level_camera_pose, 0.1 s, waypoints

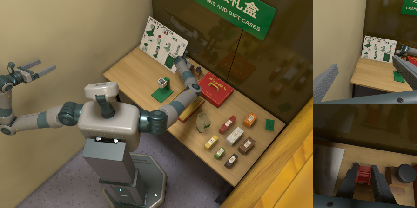R 202 1788 1377, 42 79 45, 73 0 -68, 30. L -690 1225 979, 55 37 75, 83 -24 -50, 128. Base. Camera 1848, -4 87 50, 100 4 0
R551947594542579545573500432030 L328806495555537575583476450128 B500500500

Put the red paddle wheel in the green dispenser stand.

R550942594542579545573500432026 L327806495555537575583476450128 B500500501
